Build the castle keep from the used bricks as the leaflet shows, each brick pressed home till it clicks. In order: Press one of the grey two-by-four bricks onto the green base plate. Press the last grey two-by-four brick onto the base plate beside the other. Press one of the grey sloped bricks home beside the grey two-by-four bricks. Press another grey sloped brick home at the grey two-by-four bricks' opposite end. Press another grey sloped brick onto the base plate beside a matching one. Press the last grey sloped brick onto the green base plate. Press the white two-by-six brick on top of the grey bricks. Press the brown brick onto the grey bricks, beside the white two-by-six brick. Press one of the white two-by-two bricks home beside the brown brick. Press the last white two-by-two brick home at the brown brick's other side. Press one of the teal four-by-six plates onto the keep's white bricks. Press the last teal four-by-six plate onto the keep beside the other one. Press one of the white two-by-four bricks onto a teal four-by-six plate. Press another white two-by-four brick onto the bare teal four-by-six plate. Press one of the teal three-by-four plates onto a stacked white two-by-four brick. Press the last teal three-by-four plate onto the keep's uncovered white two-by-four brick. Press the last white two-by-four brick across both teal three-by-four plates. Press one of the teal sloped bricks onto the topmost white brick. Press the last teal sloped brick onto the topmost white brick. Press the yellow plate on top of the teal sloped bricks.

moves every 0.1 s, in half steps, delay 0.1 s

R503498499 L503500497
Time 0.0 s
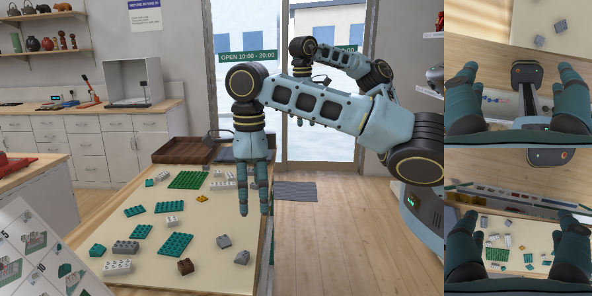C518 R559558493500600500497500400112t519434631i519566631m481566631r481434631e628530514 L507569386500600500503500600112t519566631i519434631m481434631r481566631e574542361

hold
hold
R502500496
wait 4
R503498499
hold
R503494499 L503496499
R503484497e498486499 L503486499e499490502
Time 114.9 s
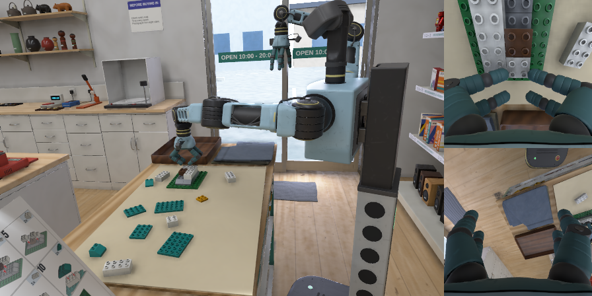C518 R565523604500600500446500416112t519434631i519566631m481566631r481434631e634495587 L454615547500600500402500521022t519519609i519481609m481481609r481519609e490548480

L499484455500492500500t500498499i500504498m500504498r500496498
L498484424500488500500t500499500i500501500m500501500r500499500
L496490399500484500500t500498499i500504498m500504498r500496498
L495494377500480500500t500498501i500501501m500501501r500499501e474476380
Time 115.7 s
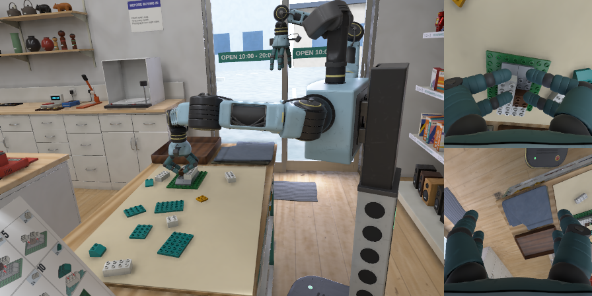C518 R565523604500600500446500416112t519434631i519566631m481566631r481434631e634495587 L452612516499600500400499503017t519517609i519484608m481484608r481516608e484541450

L495502359499476497500
L495504359499476497500
L495508359498476499500
L497512358498476499500
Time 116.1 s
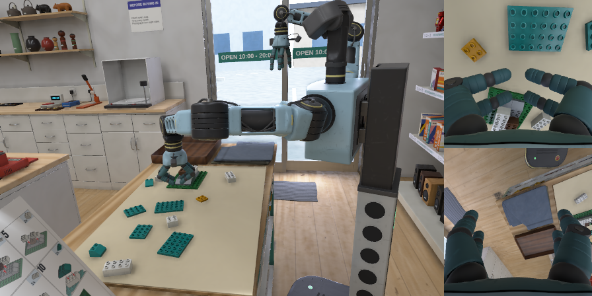C518 R565523604500600500446500416112t519434631i519566631m481566631r481434631e634495587 L451613488499600501401499487016t519516609i519484609m481484609r481516609e489542423

L496512360498478499500
L497514369499478497500
L497514382498480499500
L497514406498484499500
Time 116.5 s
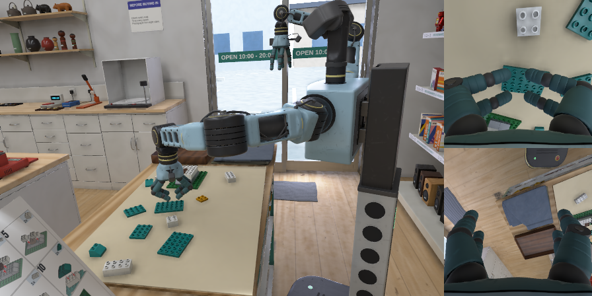C518 R565523603500600500446500416112t519434631i519566631m481566631r481434631e634495587 L450615468500600501403500475016t519516609i519484609m481484609r481516609e496545410

L499512431498490499500
L501508461498494499500
L502504481
hold
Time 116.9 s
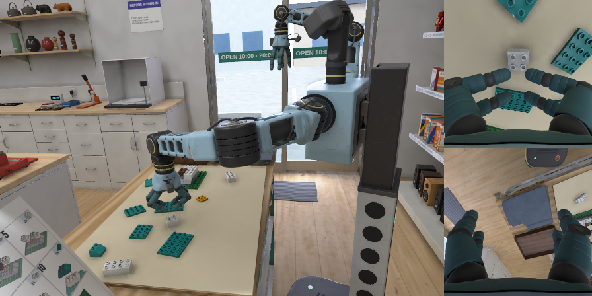C518 R564523603500600500446500416112t519434631i519566631m481566631r481434631e634495587 L449617456500600501405500469016t519516609i519484609m481484609r481516609e502548402

hold
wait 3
L501498503
hold
hold
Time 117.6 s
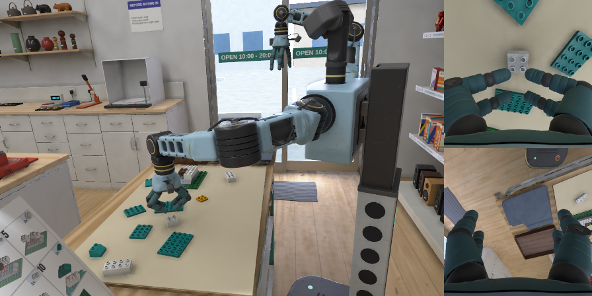C518 R565523603500600500446500416112t519434631i519566631m481566631r481434631e634495587 L449617456500600500405500469016t519516609i519484609m481484609r481516609e502548402

hold
L503510499
L503520499500502500500
L503526499
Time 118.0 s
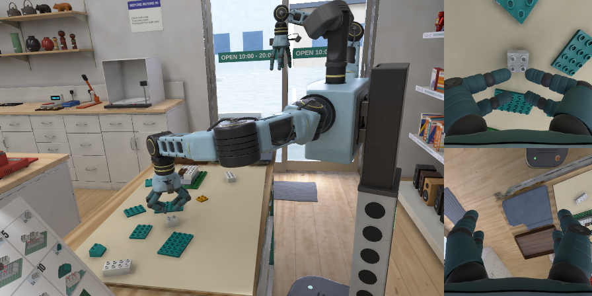C518 R565523603500600500446500416112t519434631i519566631m481566631r481434631e634495587 L449619456500600500405500469016t519516609i519484609m481484609r481516609e502548403

L503526499
L503522499
L503516499
L502508501
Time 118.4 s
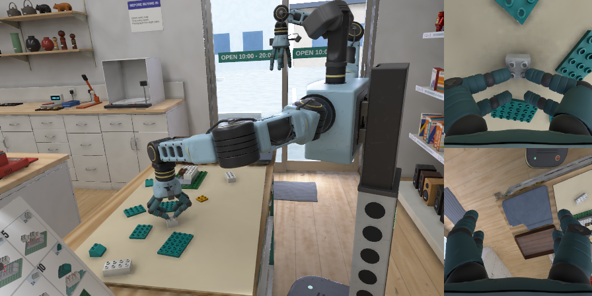C518 R564523604500600500446500416112t519434631i519566631m481566631r481434631e634495587 L449623456500600500405500470016t519516609i519484609m481484609r481516609e501549403

hold
hold
Lt500495500i500505500m500505500r500495500
hold
Lt500495500i500505500m500505500
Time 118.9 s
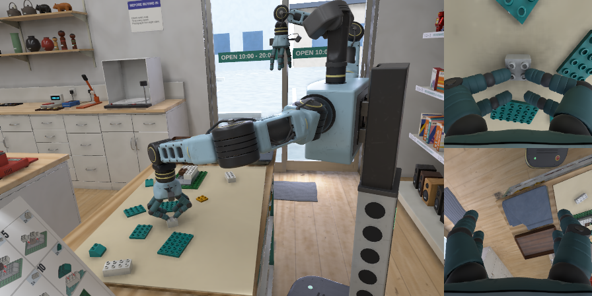C518 R565523604500600500446500416112t519434631i519566631m481566631r481434631e634495587 L449623456500600500405500470013t519514609i519485609m481486609r481514609e501549403

Lt500499498i500502498m500500499r500500499
Lt500497497i500506496m500502498r500498498
Lt500495495i500509493m500505495r500495495
Lt500494496i500509494m500506496r500494496
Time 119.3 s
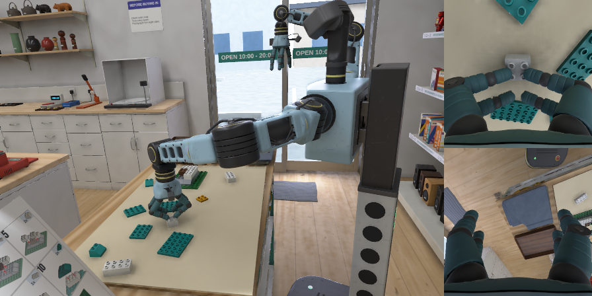C518 R565523604500600500446500416112t519434631i519566631m481566631r481434631e634495587 L449623456500600500405500470012t519514609i519486609m481488608r481512608e501549403

hold
Lt500494497i500508495m500501500r500498500
Lt500496498i500505497m500498502r500502502
Lt500497499i500504498m500497503r500503503
Lt500496498i500505497m500498501r500502501
hold
L503490499i500506496m500501499r500499499
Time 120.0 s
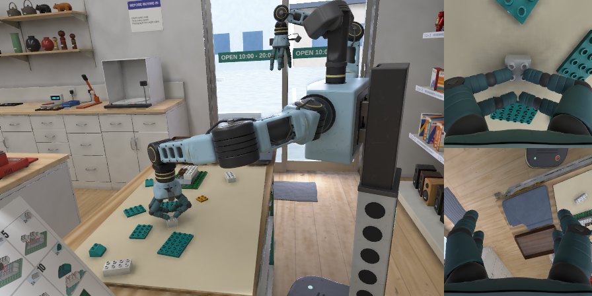C518 R565523604500600500446500416112t519434631i519566631m481566631r481434631e634495587 L449623456500600500405500470012t519514609i519486609m481491607r481509607e501549403

L501480503500498500500t500495497i500507496
L500472520500492500500t500497499i500504498m500499501r500501501
L498468543500482500500e479482528
L497466578498468499500
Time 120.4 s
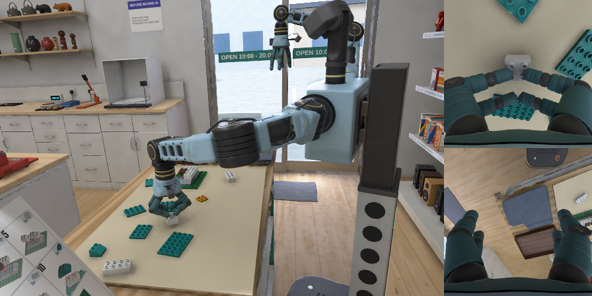C518 R564523603500600500446500416112t519434631i519566631m481566631r481434631e634495587 L449621457500600500405500468012t519513609i519485609m481491606r481509606e501549403

L495466606498456499500t500497498i500505497
L493466629500446500500t500496497i500506496m500501499r500499499
L492466642500440500500i500507496
L492468646500436500500t500495497i500508495m500503498r500498498
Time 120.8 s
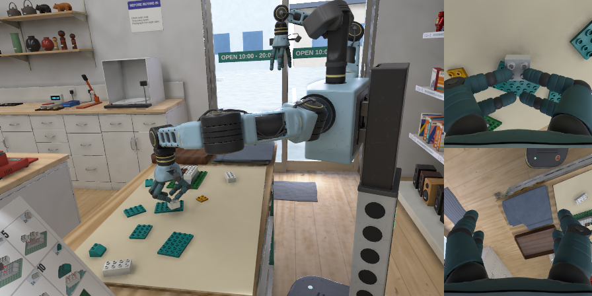C518 R564523604500600500446500416112t519434631i519566631m481566631r481434631e634495587 L448615474501600499415500447012t519513609i519485609m481490607r481510607e493544415

L493470649500436500500t500495496m500503498r500497498e458474628
L493472649500436500500t500494496i500509494m500503498r500497498
L493472649502436501500
L493480640502440501500
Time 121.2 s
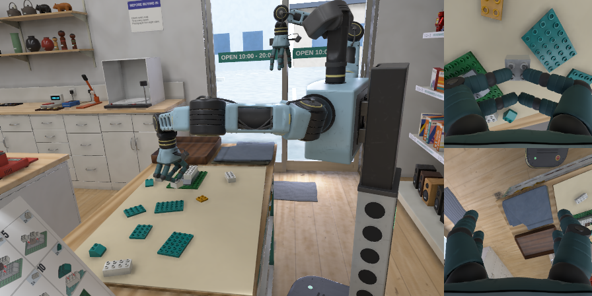C518 R564523604500600500446500416112t519434631i519566631m481566631r481434631e634495587 L446610500502600498442500419012t519513609i519485609m481493605r481507605e485540437

L495490625502446501500
L497500598502458501500
L496506571501470503500
L498510539501482503500
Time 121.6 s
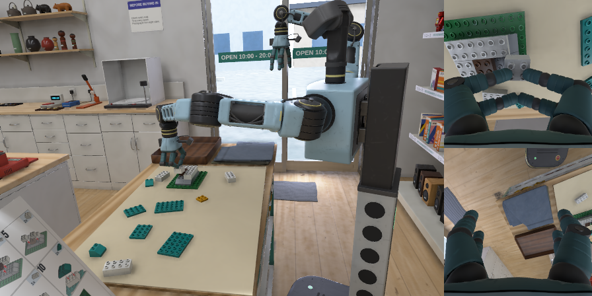C518 R565523604500600500446500416112t519434631i519566631m481566631r481434631e634495587 L445608522503600499472500404012t519513609i519485609m481493605r481507605e484540459

L498510514
L500508500t500495497i500508495m500499500r500500501
Lt500497498i500506496m500497501r500503501
Li500505497m500497502r500503502
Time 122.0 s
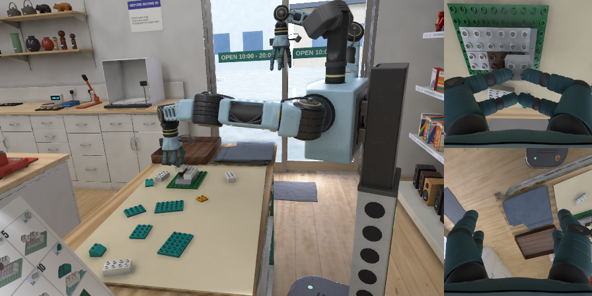C518 R565523604500600500446500416112t519434631i519566631m481566631r481434631e634495587 L445610528502600499480499402012t519513609i519485609m481493605r481507605e485542465

hold
hold
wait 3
L500500496
hold
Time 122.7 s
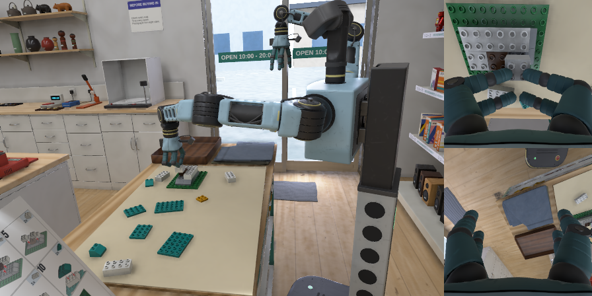C518 R565523604500600500446500416112t519434631i519566631m481566631r481434631e634495587 L445610528502600499480500402012t519513609i519485609m481490607r481510607e485542464

hold
hold
L503502497504500502500
L503506497505500504500
L503510497
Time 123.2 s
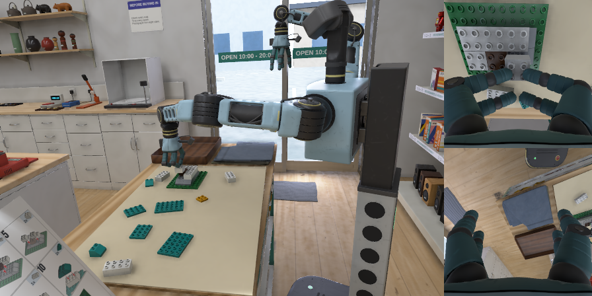C518 R565523604500600500446500416112t519434631i519566631m481566631r481434631e634495587 L444610527501600500480500402012t519513609i519485609m481490607r481510607e485542464

L503514497
L503516499
L503518499
L503516499
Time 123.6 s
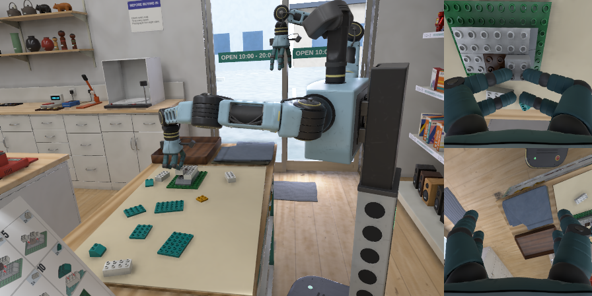C518 R565523604500600500446500416112t519434631i519566631m481566631r481434631e634495587 L445613527500600501480501402012t519513609i519485609m481490607r481510607e485543462

L503514499
L503510499
L503506499
L501506498498500499500
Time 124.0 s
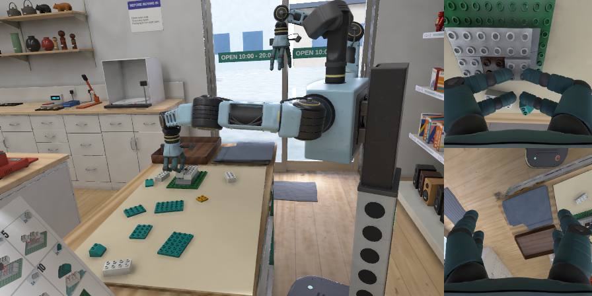C518 R565523604500600500446500416112t519434631i519566631m481566631r481434631e634495587 L445615527500600501480501402012t519513609i519485609m481490607r481510607e485544463

L502506496497500501500
L502510496
L502516496t500497499
L502522496i500506496m500501499r500499499
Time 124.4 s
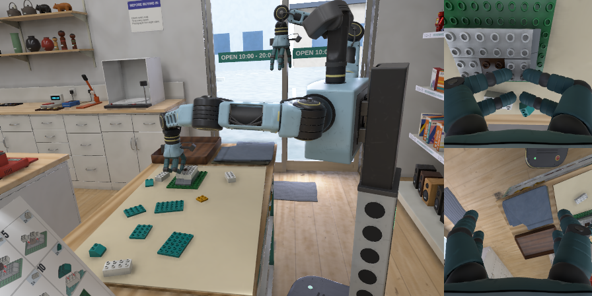C518 R565523604500600500446500416112t519434631i519566631m481566631r481434631e634495587 L445616527500600500480500402012t519513609i519485609m481490607r481510607e485545464

L502524496t500497499i500507496m500502499r500498499
L502520496t500496498i500508496m500503498r500498498
Lt500495498r500497498
Li500509496m500503498
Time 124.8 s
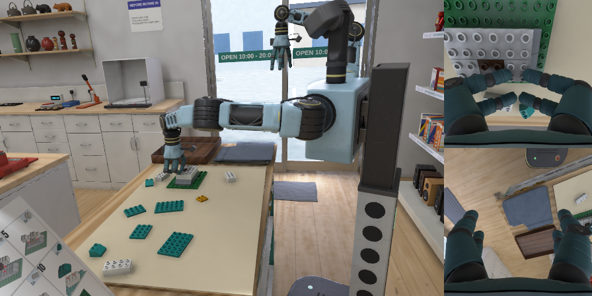C518 R565523604500600500446500416112t519434631i519566631m481566631r481434631e634495587 L445617527500600500480500402012t519513608i519485608m481492606r481509606e485545464

L502518496m500502499
Lm500501499
L502516496
L502506496
L501498498t500496499i500507498
L501496498t500499499i500502499
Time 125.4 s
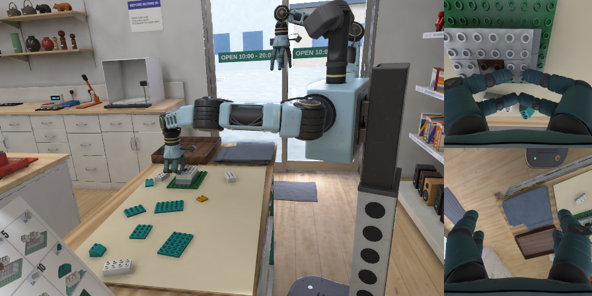C518 R565523604500600500446500416112t519434631i519566631m481566631r481434631e634495587 L445617527500600500480500402012t519513608i519485608m481493605r481507605e485546464

Lt500501499i500499499m500499500r500501500
Lt500502499i500497499m500498500r500502500
hold
Lt500501501i500500501m500494502r500505502
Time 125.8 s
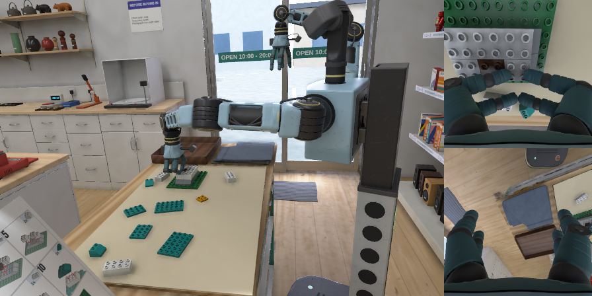C518 R565523604500600500446500416112t519434631i519566631m481566631r481434631e634495587 L445617527500600500480500402015t519515607i519484607m481492605r481508605e485545464

Lt500504501i500498501m500490503r500509503
L501496498t500504501r500509503
L501492498i500498501m500493502r500507502
L501488498i500498501
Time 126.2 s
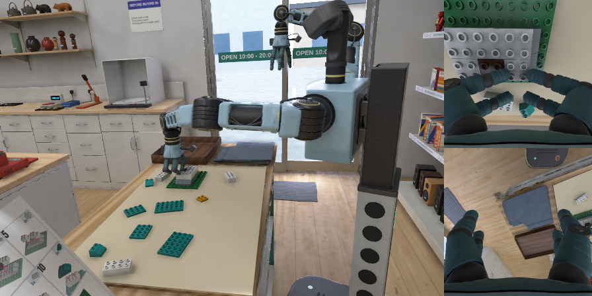C518 R565523604500600500446500416112t519434631i519566631m481566631r481434631e634495587 L445617527499600500480500402020t519518608i519482608m481483608r481516608e485545464

L503486497m500498501
hold
hold
L501498498
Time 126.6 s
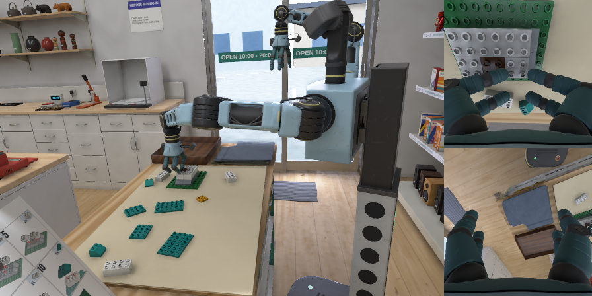C518 R565523604500600500446500416112t519434631i519566631m481566631r481434631e634495587 L445615527499600500480500402022t519519608i519481609m481481609r481519608e485544463

hold
hold
L502492481500498500500
L502486461500494500500t500499500i500503499m500503499r500497499
L501486430500490500500t500500501i500500501m500500501r500500501
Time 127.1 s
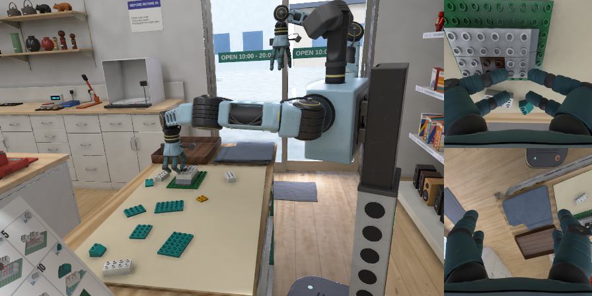C518 R565523604500600500446500416112t519434631i519566631m481566631r481434631e634495587 L445614526499600500480500402022t519519608i519481609m481481609r481519608e484543460

L501492408500484500500t500498500i500503499m500503499r500497499
L502504386501482498500t500499501i500500501m500500501r500500501
L500512377501480498500
L500518370499478497500e512500398
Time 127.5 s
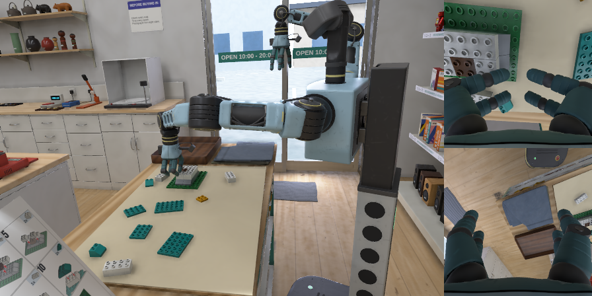C518 R565523604500600500446500416112t519434631i519566631m481566631r481434631e634495587 L445613512499600500488500401019t519518609i519482609m481483609r481517608e484541448

L500520370498478499500r500501500e518502403
L503522378499480497500e525504408
L502522391499482497500
L503520413498486499500
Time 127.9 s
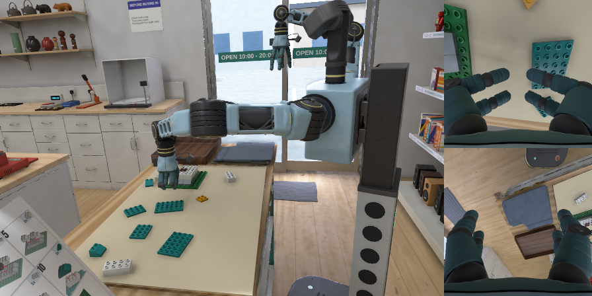C518 R565523604500600500446500416112t519434631i519566631m481566631r481434631e634495587 L445617490499600501501501400020t519518610i519482610m481482609r481518609e487541429

L502520437498490499500
L502514463498494499500
hold
hold
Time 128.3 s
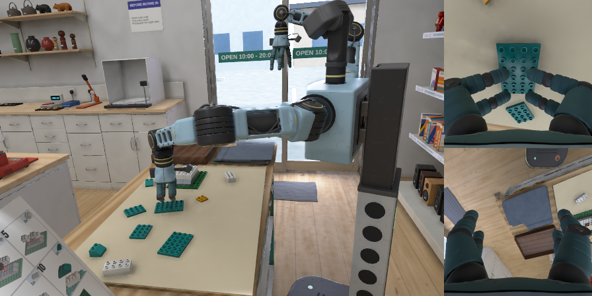C518 R565523603500600500446500416112t519434631i519566631m481566631r481434631e634495587 L445620478500600500508500400020t519518610i519482610m481482609r481518609e490543420

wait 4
L502498501
hold
hold
L502498501
hold
hold
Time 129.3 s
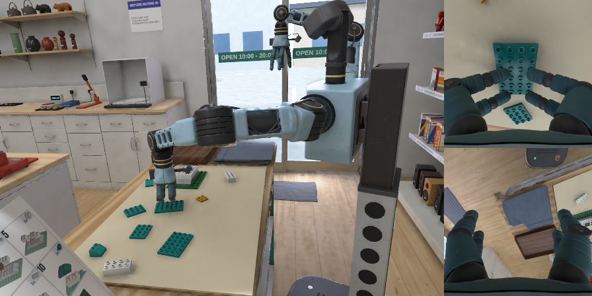C518 R565523604500600500446500416112t519434631i519566631m481566631r481434631e634495587 L445621478500600500508500400020t519518610i519482610m481482609r481518609e490543420

L504508502
L503518503
L503526503
L501526503
